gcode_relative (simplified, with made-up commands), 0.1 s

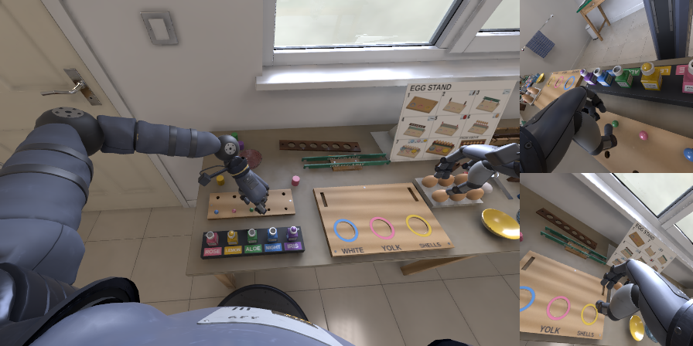R 440 -380 1033, 0 0 -100, 100 0 0, 29, tips 15 25 124, 23 69 125, 6 69 125, -10 40 66, -22 39 59. L 411 81 825, -1 0 -100, 53 85 0, 13, tips 18 -27 107, 17 -67 108, 6 -43 75, -10 -40 66, -21 -39 59. Base. Head 9 53. Camera 125 12 1397, 60 9 -80, 15 -99 0

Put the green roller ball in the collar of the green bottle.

T1 G91 G1 X0.0 Y0.0 Z0.0 A0.0 B0.0 C0.0 S29.1
T2 G91 G1 X-0.1 Y0.6 Z-1.7 A0.0 B0.0 C0.0 S13.1
